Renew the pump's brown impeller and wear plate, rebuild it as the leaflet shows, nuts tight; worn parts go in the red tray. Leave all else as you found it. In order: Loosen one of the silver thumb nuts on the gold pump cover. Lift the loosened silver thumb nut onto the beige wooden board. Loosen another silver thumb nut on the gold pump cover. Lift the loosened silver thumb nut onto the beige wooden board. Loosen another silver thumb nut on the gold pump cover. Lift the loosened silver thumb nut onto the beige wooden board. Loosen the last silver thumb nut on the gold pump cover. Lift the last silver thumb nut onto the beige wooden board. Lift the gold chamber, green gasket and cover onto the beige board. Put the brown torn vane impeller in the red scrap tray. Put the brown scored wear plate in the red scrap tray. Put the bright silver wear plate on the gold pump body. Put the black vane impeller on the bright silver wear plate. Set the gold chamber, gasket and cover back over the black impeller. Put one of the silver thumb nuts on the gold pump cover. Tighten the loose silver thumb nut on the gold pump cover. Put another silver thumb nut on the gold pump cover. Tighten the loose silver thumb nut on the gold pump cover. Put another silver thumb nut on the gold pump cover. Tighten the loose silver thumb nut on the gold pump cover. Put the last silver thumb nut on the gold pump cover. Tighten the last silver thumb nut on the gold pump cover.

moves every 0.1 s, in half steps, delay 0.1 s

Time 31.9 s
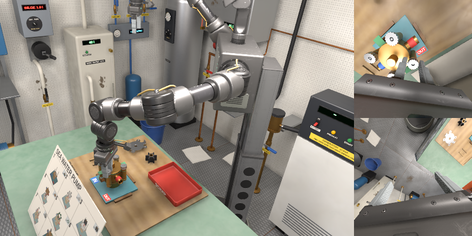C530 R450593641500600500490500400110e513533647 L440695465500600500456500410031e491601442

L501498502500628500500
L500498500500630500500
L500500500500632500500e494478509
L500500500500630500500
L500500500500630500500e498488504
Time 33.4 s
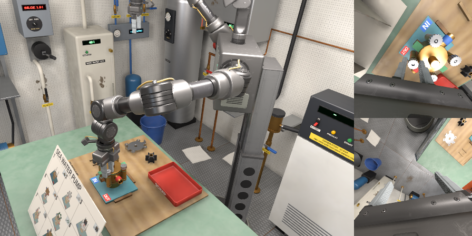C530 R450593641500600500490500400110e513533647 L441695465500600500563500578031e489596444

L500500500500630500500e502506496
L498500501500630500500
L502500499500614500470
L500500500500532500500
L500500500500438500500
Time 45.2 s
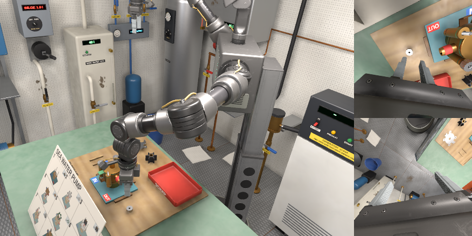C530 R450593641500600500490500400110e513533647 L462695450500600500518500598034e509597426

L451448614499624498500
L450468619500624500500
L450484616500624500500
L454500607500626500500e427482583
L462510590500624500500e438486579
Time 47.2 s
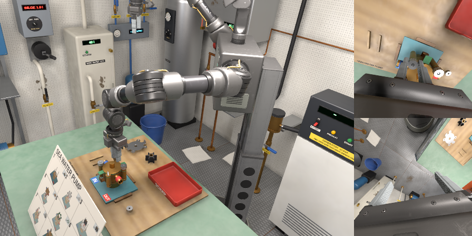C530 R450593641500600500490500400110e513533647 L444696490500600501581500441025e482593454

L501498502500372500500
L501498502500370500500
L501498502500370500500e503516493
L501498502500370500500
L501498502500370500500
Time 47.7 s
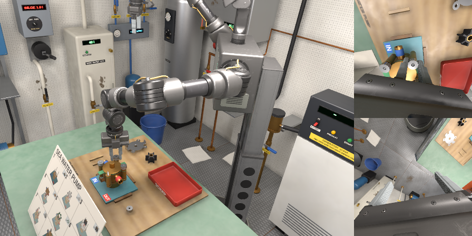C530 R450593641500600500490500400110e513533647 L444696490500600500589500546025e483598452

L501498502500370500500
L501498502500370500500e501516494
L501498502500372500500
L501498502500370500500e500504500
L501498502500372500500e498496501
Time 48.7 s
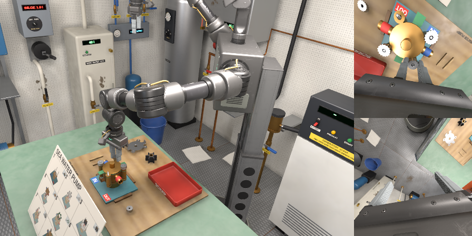C530 R450593641500600500490500400110e513533647 L444696490500600500408500540025e483602451

L502498503500370500500
L502498503500368500500e502500499
L502498503500372500500
L501498502500372500500e503504498
L499498503500370500500e501496502
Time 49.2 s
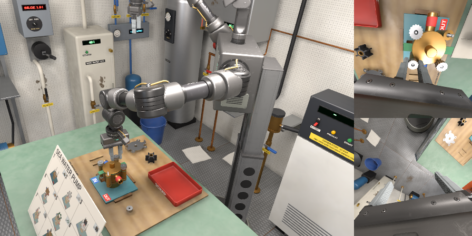C530 R450593641500600500490500400110e513533647 L444696490501600500424500435025e484603451

L499498503500370500500
L499498503500370500500e503506498
L499498503500378500500
L499498503500420500500
hold
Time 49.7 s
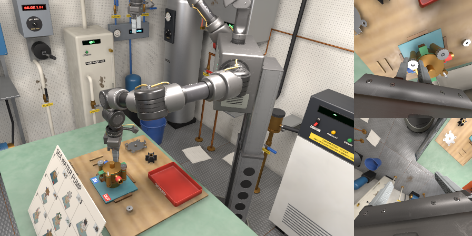C530 R450593641500600500490500400110e513533647 L444696490500600500521500402025e484604451

L501498502500494500500
hold
hold
L501498502500550500510
L501498502500600500505e496484505
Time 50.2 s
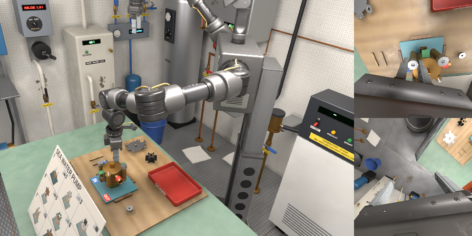C530 R450593641500600500490500400110e513533647 L444696490500600500518500402025e484604450

L501498502500628500500
L500498500500630500500
L500500500500630500500e496480505
L499500498500630500500
L499500498500630500500
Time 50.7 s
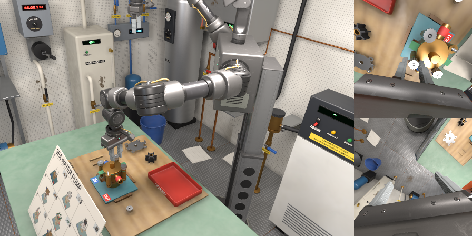C530 R450593641500600500490500400110e513533647 L444695490501600500420500441030e483599452

L502500499500630500500e497478507
L503498501500628500500
L501498502500630500500
L500498500500628500500e494478513
L499500498500630500500e498490504
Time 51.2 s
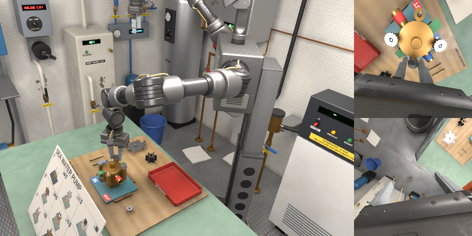C530 R450593641500600500490500400110e513533647 L444695490501600500412501547030e482594454

L500500500500630500500
L500500500501630502500e502504496
L500500500500628500500
L500500500500630500500e502498496
L500500500500630500500e500500500
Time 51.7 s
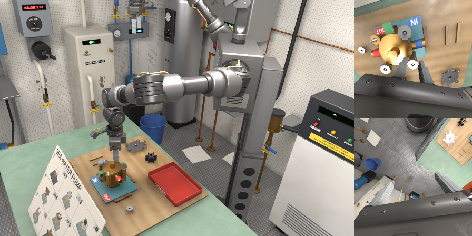C530 R450593641500600500490500400110e513533647 L444695490500600499504501600030e482594455

L500500500500630500500
L500498500500628500500e502500496
L501498502500630500500
L502500499500630500500e503508493
L500500500500630500500
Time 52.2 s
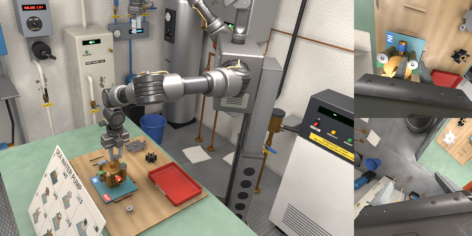C530 R450593641500600500490500400110e513533647 L444695490499600500592501539030e482594454

L502500499500628500500e502498496
L501500502500612500470e500504500
L500500500500530500500
L500500500500438500500
L500500500500382500500
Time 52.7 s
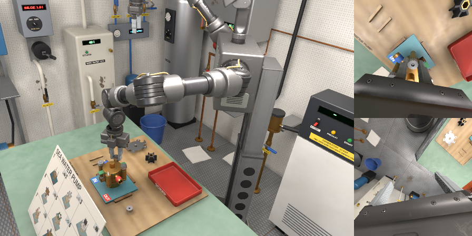C530 R450593641500600500490500400110e513532647 L444695490499600500600501492025e483595453

L500500500500370500500
L500500500500368500500
L502500499500370500500e503516493
L502500499500372500500
L502500499500372500500
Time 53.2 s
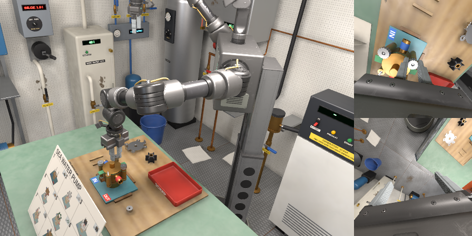C530 R450593641500600500490500400110e513533647 L444695490500600499550501587025e483600452

L503500501500370500500
L503500501500372500500e500504500
L503500501500372500500e498496501
L503500501500372500500e500498500
L503500501500370500500e500496500
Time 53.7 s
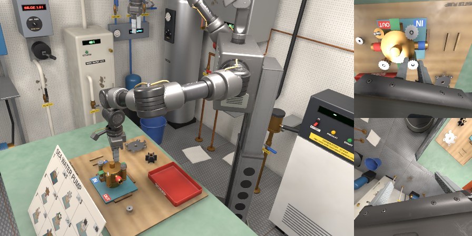C530 R450593641500600500490500400110e513533647 L444695490500600499444501583025e483602451

L501500502500370500500
L502500503500372500500e501500502
L502500503500372500500e501498502
L502500503500370500500
L501500502500370500500e502498499
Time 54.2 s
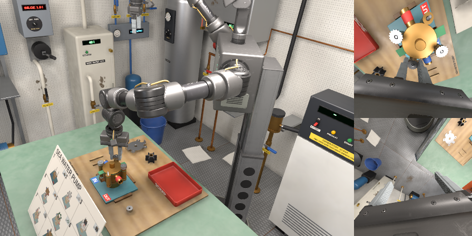C530 R450593641500600500490500400110e513533647 L444695490501600500401501485025e484602451

L501500502500370500500
L499500503500370500500e500500500
L499500503500370500500e500498500
L499500503500370500500
L499500503500370500500e502510496
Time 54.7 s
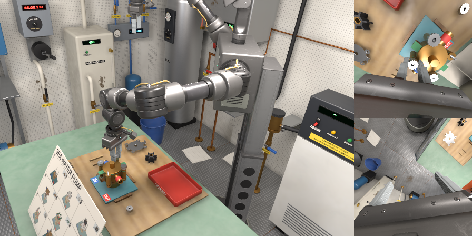C530 R450593641500600500490500400110e513533647 L444695490501600500471501404025e484603451

L498500501500380500500
L498500501500422500500
L498500501500466500500
hold
hold
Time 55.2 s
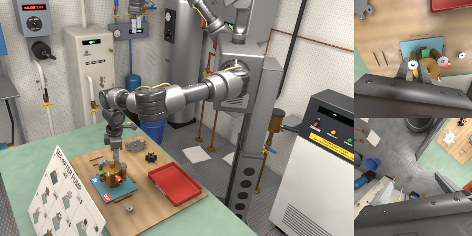C530 R450593641500600500490500400110e513533647 L444695490500600501528501404025e484605450

L498500501500550500510
L498500501500600500506e494482506
L498500501500626500500
L498500501500630500500
L502500499500632500500
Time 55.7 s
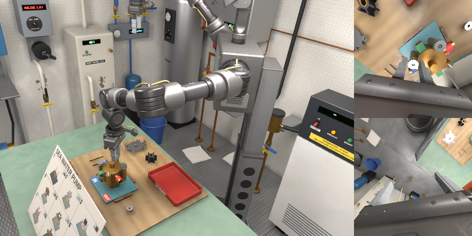C530 R450593641500600500490500400110e513533647 L444695490501600500454501411031e483602451

L502500499500630500500e495478508
L500498500500630500500
L500498500500630500500
L501500502500630500500e498480504
L500500500501628502500
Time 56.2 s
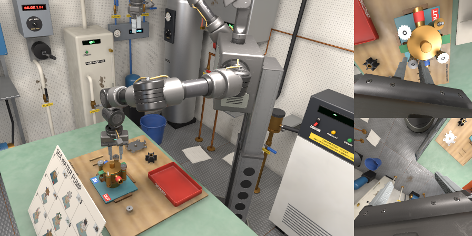C530 R450593641500600500490500400110e513533647 L444695490501600500400501504031e482597453

L500500500500628500500e496474509
L502500499500630500500e497484507
L500498500500630500500
L500498500501630502500e502502496
L500500500500630500500
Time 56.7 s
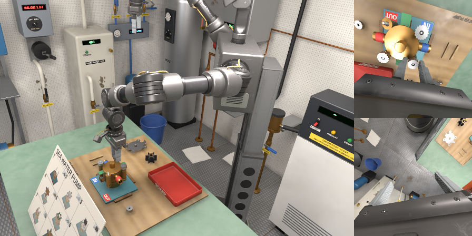C530 R450593641500600500490500400110e513532647 L444695490500600500461500592031e482593455

L502500499500628500500e502500496
L498500501500630500500e503504493
L500500500500628500500
L500500500500630500500e500502500
L501498502500630500500
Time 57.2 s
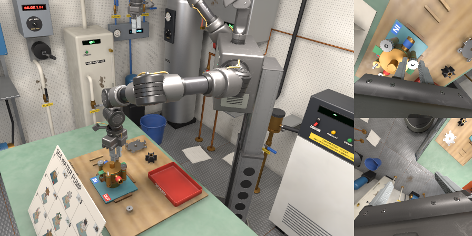C530 R450593641500600500490500400110e513533647 L444695490500600500566500575031e482594454

L500500500500628500500e503500493
L500500500500628500500
L502500499500628500500
L501500502500614500470
L500498500500530500500
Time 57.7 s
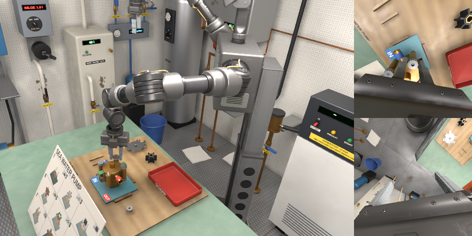C530 R450593641500600500490500400110e513532647 L444695490499600500597501477029e482592455

L500500500500438500500
L500498500500384500500
L500500500500370500500
L500498500500368500500
L502498499500368500500
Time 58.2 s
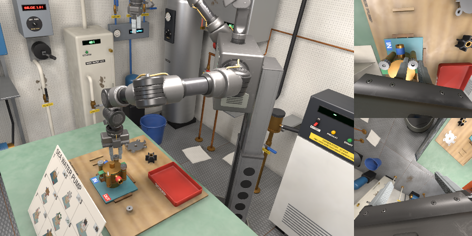C530 R450593641500600500490500400110e513532647 L444695490500600500583501556025e482596453

L502498499500372500500
L502498499501372502500
L503498501501372502500e506516494
L503500501500372500500
L503500501500370500500e502512499
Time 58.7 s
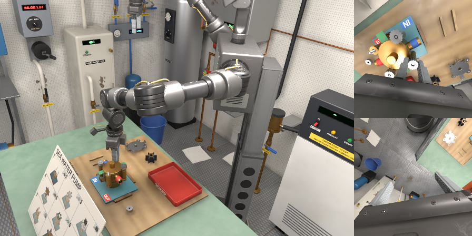C530 R450593641500600500490500400110e513533647 L444695490500600499486500599025e483601451

L503500501500368500500e500502500
L503498501500370500500
L501500502500370500500e497494502
L501500502500372500500
L501500502500370500500e497502499
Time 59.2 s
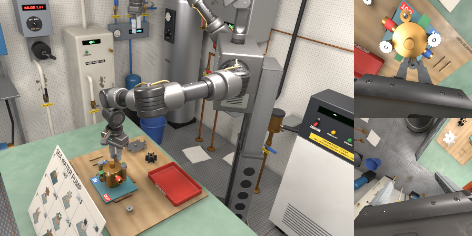C530 R450592641500600500490500400110e513532648 L444695490500600499404500529025e483602451

L501500502500372500500e499498498
L501500502500370500500
L501500502500370500500e501506497
L501498502500370500500e503498501
L499498503501370502500e503496498
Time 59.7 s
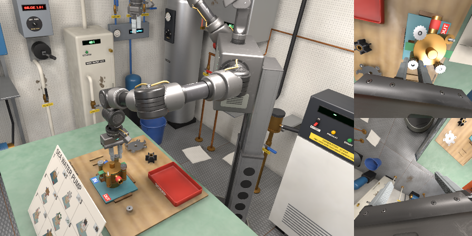C530 R450593641500600500490500400110e513533647 L444695490501600500433500426025e484602451

L499498503500372500500e498500497
L499500503500372500500e500498500
L499500503500380500500
L498500501500420500500
hold
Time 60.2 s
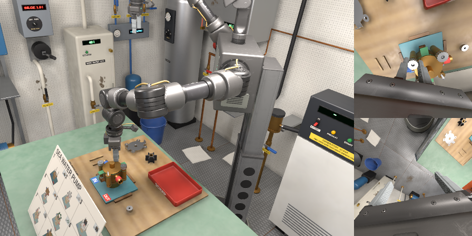C530 R450593641500600500490500400110e513533647 L444695490501600501525500403025e484603451

hold
hold
L500500500500550500510
L500500500500600500505e496482505
L498500501500626500500
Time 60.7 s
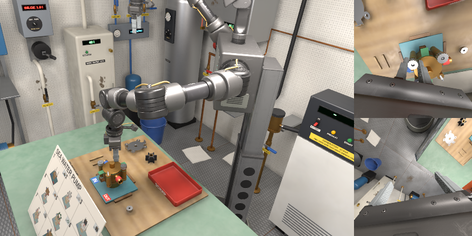C530 R450593641500600500490500400110e513533647 L444695490501600501496501400035e484602451

L500498500500628500500
L501498502500630500500e495478508
L502500499500630500500
L502500499500630500500
L500500500500630500500e497478507
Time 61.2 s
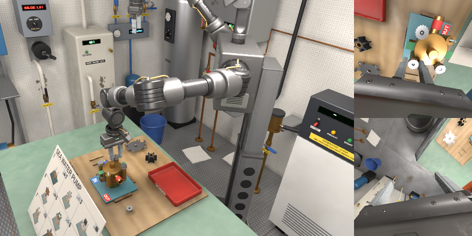C530 R450593641500600500490500400110e513533647 L444695490501600500408501460030e482597453

L500498500500630500500
L500498500500628500500
L500500500500630500500e500494500
L502500499500630500500
L500500500500630500500e500502500
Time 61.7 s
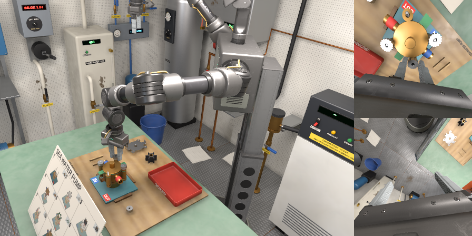C530 R450593641500600500490500400110e513532647 L444695490500600499424501565030e482594455

L500500500500632500500
L500500500500630500500e503506493
L500498500500630500500
L500500500500630500500e503504493
L501500502500630500500
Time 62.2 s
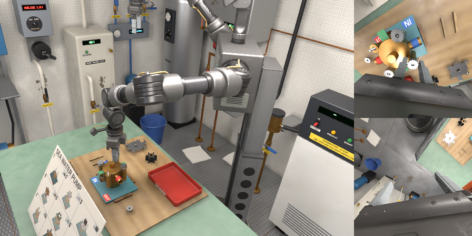C530 R450593641500600500490500400110e513532647 L444695490500600499526501597030e482594454

L501500502502630499500e502498496
L500500500500630500500e502498496
L500500500500628500500
L500500500500628500500e500502500
L500498500500628500500
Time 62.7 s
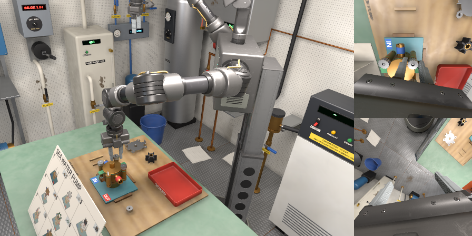C530 R450593641500600500490500400110e513533647 L444695490499600500598501518030e482593454

L502500499500614500470
L501498502500532500500
L500500500500438500500
L500500500500382500500
L500500500500370500500
